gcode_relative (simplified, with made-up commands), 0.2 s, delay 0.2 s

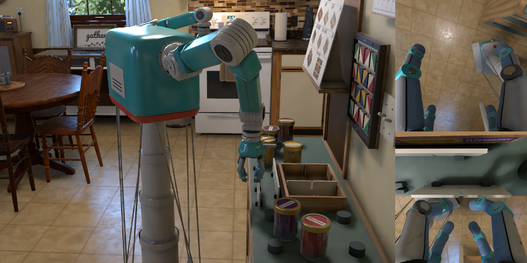R 165 -466 87, 0 0 -100, -97 -25 0, 38, tips 0 -26 123, 26 0 123, 0 26 123, -25 0 123. L 390 341 319, 0 0 -100, 53 -85 0, 126, tips 0 73 123, 73 0 123, 0 -73 123, -73 0 123. Base. Camera -527 -1585 687, 39 86 -32, 91 -42 -2

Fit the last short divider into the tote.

T1 G91 G1 X7.0 Y-4.4 Z-8.5 A0.0 B0.0 C0.0 S31.8
T1 M100 (thumb) 0.0 3.6 0.0
T1 M100 (index) -4.6 0.0 0.1
T1 M100 (middle) 0.0 -4.6 0.1
T1 M100 (ring) 3.6 0.0 0.1
